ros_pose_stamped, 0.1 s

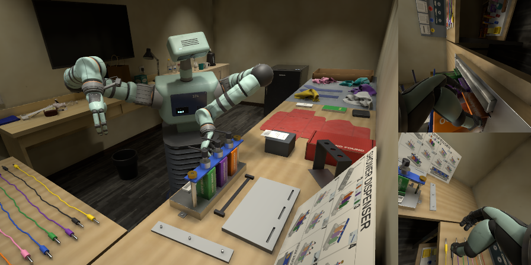R 573 -327 280, 0 0 -100, 100 9 0, 36, tips 13 15 104, 20 63 106, 5 64 105. L 505 51 66, 45 48 -75, -72 70 1, 38, tips 13 -4 105, 13 -71 105, 5 -38 53. Base. Camera 1297 -126 544, -91 13 -40, 17 98 -6
right_pose: {position: {x: 0.5733, y: -0.3272, z: 0.2797}, orientation: {x: -0.675, y: -0.738, z: -0.002, w: 0.000}}
right_gripper: {position: 0.0364}
right_thumb: {thumb_x: 0.0128, thumb_y: 0.0147, thumb_z: 0.1041}
right_index: {index_x: 0.0203, index_y: 0.0635, index_z: 0.1056}
right_middle: {middle_x: 0.0053, middle_y: 0.0639, middle_z: 0.1053}
left_pose: {position: {x: 0.5051, y: 0.0507, z: 0.0661}, orientation: {x: -0.364, y: 0.863, z: 0.142, w: 0.322}}
left_gripper: {position: 0.0379}
left_thumb: {thumb_x: 0.0128, thumb_y: -0.0039, thumb_z: 0.1047}
left_index: {index_x: 0.0126, index_y: -0.0712, index_z: 0.1055}
left_middle: {middle_x: 0.0054, middle_y: -0.0376, middle_z: 0.0530}
base: {forward: 0.0000, left: 0.0000, turn_left: 0.000}

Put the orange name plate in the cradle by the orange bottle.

right_pose: {position: {x: 0.5735, y: -0.3271, z: 0.2797}, orientation: {x: -0.675, y: -0.738, z: -0.002, w: 0.000}}
right_gripper: {position: 0.0362}
right_thumb: {thumb_x: 0.0130, thumb_y: 0.0149, thumb_z: 0.1040}
right_index: {index_x: 0.0195, index_y: 0.0627, index_z: 0.1049}
right_middle: {middle_x: 0.0052, middle_y: 0.0640, middle_z: 0.1053}
left_pose: {position: {x: 0.5067, y: 0.0511, z: 0.0618}, orientation: {x: -0.364, y: 0.862, z: 0.141, w: 0.322}}
left_gripper: {position: 0.0229}
left_thumb: {thumb_x: 0.0136, thumb_y: -0.0184, thumb_z: 0.1045}
left_index: {index_x: 0.0136, index_y: -0.0566, index_z: 0.1044}
base: {forward: -0.0001, left: 0.0001, turn_left: 0.000}
